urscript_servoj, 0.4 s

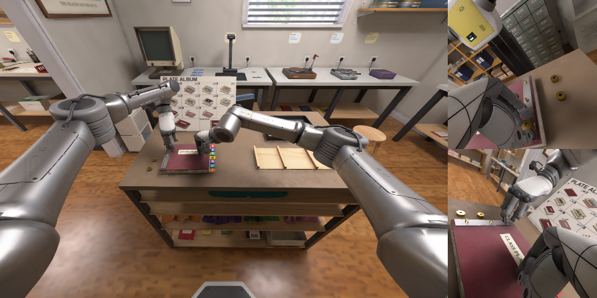R joints 72 31 -64 86 -119 51 -146, 634 108 43, 0 19 -98, 76 63 12, 0, tips 22 48 87, 18 54 135, 7 47 80, -11 44 72. L joints 84 38 -80 48 123 -109 -131, 688 260 53, 1 -1 -100, 94 33 0, 14, tips 16 -33 134, 25 -65 136, 6 -62 134, -11 -44 65. Torso joints 694. Base. Head 0 42. Camera 138 0 519, 74 0 -67, 0 -100 0
servoj([1.2570, 0.5433, -1.1233, 1.5069, -2.0715, 0.8889, -2.5435]) # right
rq_move(255) # right
set_thumb([0.022, 0.048, 0.087]) # right
set_index([0.018, 0.054, 0.135]) # right
set_middle([0.007, 0.047, 0.080]) # right
set_ring([-0.011, 0.044, 0.072]) # right
servoj([1.4621, 0.6630, -1.3940, 0.8401, 2.1489, -1.9065, -2.2896]) # left
rq_move(221) # left
set_thumb([0.016, -0.033, 0.134]) # left
set_index([0.025, -0.065, 0.136]) # left
set_middle([0.006, -0.062, 0.134]) # left
set_ring([-0.011, -0.044, 0.065]) # left
set_torso([0.694])
set_base([0.000, 0.000, 0.0000])
set_head([0.0007, 0.7317])

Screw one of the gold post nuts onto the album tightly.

servoj([1.2538, 0.5381, -1.1286, 1.4982, -2.0705, 0.8902, -2.5471]) # right
set_index([0.017, 0.062, 0.137]) # right
set_middle([0.006, 0.047, 0.080]) # right
set_ring([-0.011, 0.043, 0.072]) # right
servoj([1.4463, 0.7932, -1.3585, 0.9675, 2.2659, -1.7241, -1.9154]) # left
rq_move(210) # left
set_thumb([0.015, -0.030, 0.134]) # left
set_index([0.026, -0.068, 0.136]) # left
set_middle([0.006, -0.066, 0.134]) # left
set_ring([-0.011, -0.044, 0.066]) # left
set_torso([0.692])
set_base([0.000, 0.000, 0.0002])
set_head([0.0035, 0.7329])
